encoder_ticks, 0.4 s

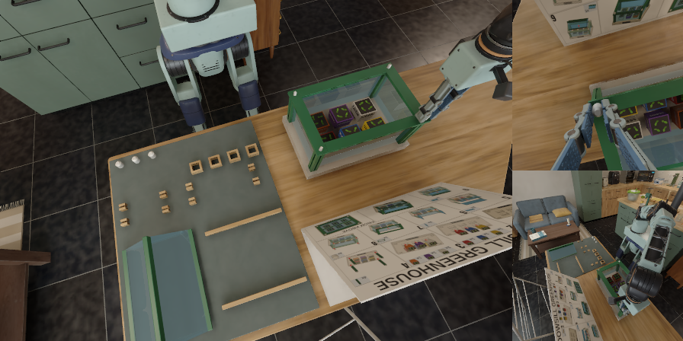R joints -51 64 -28 43 25 77 33, 540 454 173, 1 0 -100, 0 -100 0, 17. Torso joints 415. Base. Camera 749 -22 673, -37 7 -93, 30 95 -4
1463,2775,1734,2539,2335,2919,2419,17,415,0,0,2048

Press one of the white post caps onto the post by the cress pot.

1465,2788,1738,2538,2335,2907,2419,10,415,0,0,2048
